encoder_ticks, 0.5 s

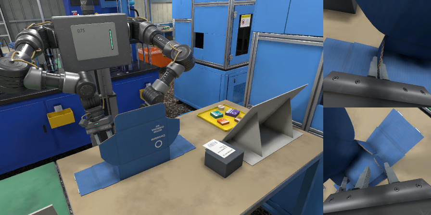R joints 79 18 -107 107 -65 -36 25, 499 -94 102, 35 11 -93, -46 -84 -27, 40. L joints 74 16 -124 94 -42 -56 -15, 560 146 21, 63 4 -78, 7 -100 0, 2. Torso joints 834. Base. Camera 1286 -211 633, -81 39 -43, 45 89 -4
2948,2255,832,3270,1306,1639,2337,40,2891,2225,632,3115,1570,1413,1876,2,834,0,0,2048

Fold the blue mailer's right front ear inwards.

2974,2166,735,3275,1264,1501,2095,40,2889,2223,624,3098,1588,1436,1860,1,833,0,0,2048
